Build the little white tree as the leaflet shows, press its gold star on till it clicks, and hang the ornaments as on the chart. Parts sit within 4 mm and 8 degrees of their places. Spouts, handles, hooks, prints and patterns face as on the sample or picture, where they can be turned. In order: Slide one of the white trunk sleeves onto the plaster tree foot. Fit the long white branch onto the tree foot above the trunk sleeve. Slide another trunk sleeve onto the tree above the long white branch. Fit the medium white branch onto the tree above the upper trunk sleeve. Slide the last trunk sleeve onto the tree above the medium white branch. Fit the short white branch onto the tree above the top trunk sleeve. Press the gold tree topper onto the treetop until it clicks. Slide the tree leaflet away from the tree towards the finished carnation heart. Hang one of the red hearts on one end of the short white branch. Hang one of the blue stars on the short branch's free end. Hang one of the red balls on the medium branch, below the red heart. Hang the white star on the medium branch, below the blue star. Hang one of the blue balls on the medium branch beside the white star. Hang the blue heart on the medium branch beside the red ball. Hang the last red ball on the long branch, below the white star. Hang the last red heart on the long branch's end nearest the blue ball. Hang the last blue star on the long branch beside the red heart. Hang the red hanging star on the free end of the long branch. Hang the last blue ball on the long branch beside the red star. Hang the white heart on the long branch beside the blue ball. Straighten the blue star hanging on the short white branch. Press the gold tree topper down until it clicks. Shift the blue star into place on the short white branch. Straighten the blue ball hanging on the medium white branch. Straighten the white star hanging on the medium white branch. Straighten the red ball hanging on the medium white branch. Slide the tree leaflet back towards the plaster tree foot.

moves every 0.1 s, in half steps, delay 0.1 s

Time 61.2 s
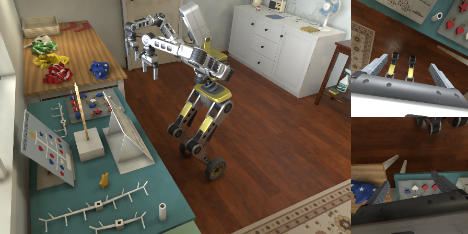C536 R426690696500600500559500419110e473637751 L465678603500600500441500581110e530635574

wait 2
R496504501498500501500
R486510505491500502500
R478518507487500503500
R471526508483500504500
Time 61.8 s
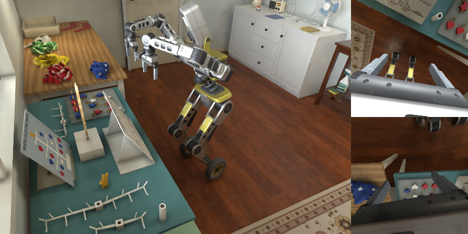C536 R424691697499600496559497419110e472639753 L465678602500600500441500581110e530635574

R466534506480498506500
R461544501476496507500
R458554496474494506500
R454562487471494508500
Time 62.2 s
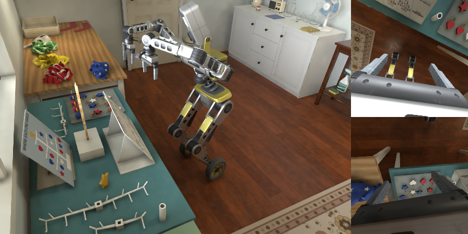C536 R416700698495598480561487422110e471650758 L465678603500600500441500581110e530635574

R455570473471490510500e481586512
R457574455473488512500e475596502
R459578437472484514500e471598491
R466576418472480516500e466598478
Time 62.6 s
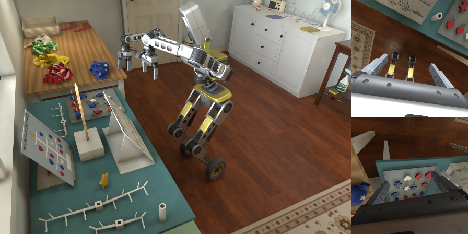C536 R407715690491591459568476431110e466669761 L465678603500600500441500581110e530635574

R474572401474478516500e464594463
R481562380475476519500e460584450
R490554368479474520500e461576439
R502542361480470522500e462564434
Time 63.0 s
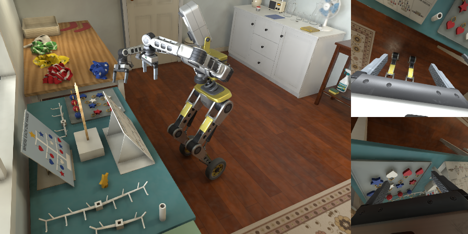C536 R402730668489580441582473449110e459689753 L465678603500600500441500581110e530635574

R511528359482470525500e465556428
R518516362484472525500e470546427
R525508368484472523500e474536428
R530500382486474523500e477524433
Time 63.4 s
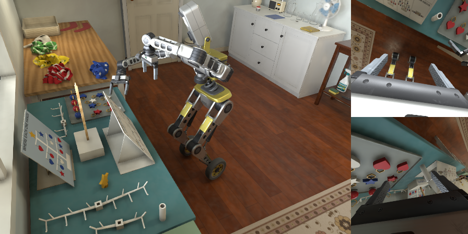C536 R404735637491570429595484472110e451702738 L465678602500600500441500581110e530635574

R530496398489478520500e481516442
R528492416492482519500e485510449
R524492434492486515500e489506460
R519494455496490509500
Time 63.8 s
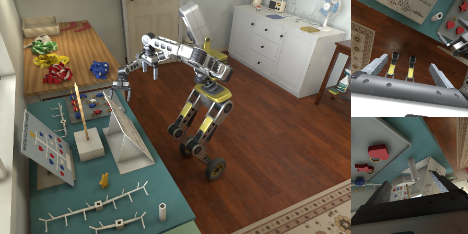C536 R411734616493563423599497488110e447706724 L465678602500600500441500581110e530635574

R509498478497494505500
hold
R500500502500500500500
hold
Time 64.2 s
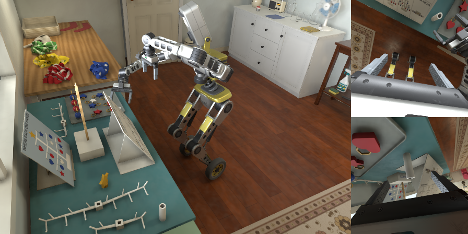C536 R412733612494561421600500492110e446707721 L465678603500600500441500581110e530635574

hold
R499504496500500500460
R500506492500500500460
R500512484500500500460
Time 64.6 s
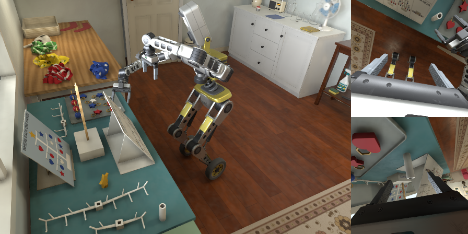C536 R412734611494562421600500492077e446707720 L465678603500600500441500581110e530635574

R497516477
R499520471
R497522469
R497524469
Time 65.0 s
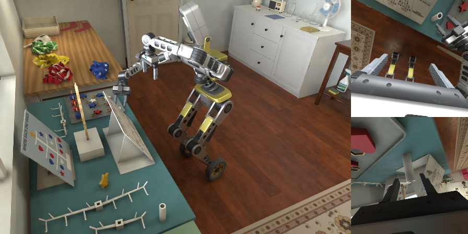C536 R412737606494561421600500492053e446709716 L465678602500600500441500581110e530635574

R497526469
R499522471
R500518475
R499512485
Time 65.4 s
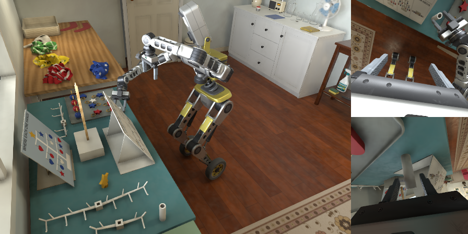C536 R411742600494562421600500492053e446711709 L465678602500600500441500581110e530635574

R499506494
R499502498
hold
hold
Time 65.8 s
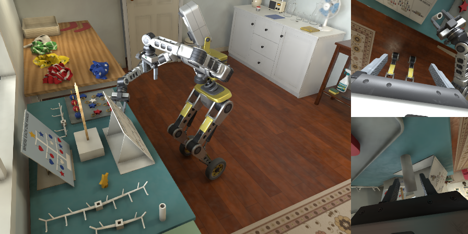C536 R411744598494562421600500492053e446712707 L465678603500600500441500581110e530635574

R500498500500500498460
R500498500500500498460
R500500500500500500465
hold
